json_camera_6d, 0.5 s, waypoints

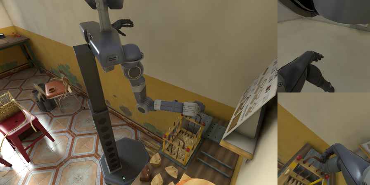R 359 130 1023, 22 63 74, 56 -70 43, 4, tips 15 37 125, 23 56 126, 7 56 126, -10 43 56, -22 41 51. L -83 -485 1243, 84 10 54, -53 36 76, 96, tips 15 12 123, 21 -106 124, 4 -106 125, -13 -107 122, -28 -104 102. Base. Camera 980, -5 -79 -62
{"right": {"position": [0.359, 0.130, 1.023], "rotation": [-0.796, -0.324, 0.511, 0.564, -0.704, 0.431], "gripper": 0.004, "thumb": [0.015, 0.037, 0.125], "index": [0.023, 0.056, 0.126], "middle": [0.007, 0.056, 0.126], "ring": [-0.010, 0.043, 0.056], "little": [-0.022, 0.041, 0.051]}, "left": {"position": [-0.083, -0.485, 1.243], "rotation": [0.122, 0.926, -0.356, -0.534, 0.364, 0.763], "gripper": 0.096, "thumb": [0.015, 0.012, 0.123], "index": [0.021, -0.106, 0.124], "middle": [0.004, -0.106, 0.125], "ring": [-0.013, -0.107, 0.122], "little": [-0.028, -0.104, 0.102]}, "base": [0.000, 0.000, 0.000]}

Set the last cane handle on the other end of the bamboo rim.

{"right": {"position": [0.359, 0.130, 1.022], "rotation": [-0.789, -0.332, 0.517, 0.575, -0.695, 0.431], "gripper": 0.012, "thumb": [0.015, 0.032, 0.124], "index": [0.024, 0.061, 0.125], "middle": [0.007, 0.060, 0.125], "ring": [-0.010, 0.043, 0.056], "little": [-0.021, 0.041, 0.051]}, "left": {"position": [-0.082, -0.485, 1.245], "rotation": [0.122, 0.926, -0.357, -0.534, 0.364, 0.763], "gripper": 0.096, "thumb": [0.015, 0.012, 0.123], "index": [0.021, -0.106, 0.124], "middle": [0.004, -0.106, 0.125], "ring": [-0.013, -0.107, 0.122], "little": [-0.028, -0.104, 0.102]}, "base": [0.000, 0.000, 0.000]}
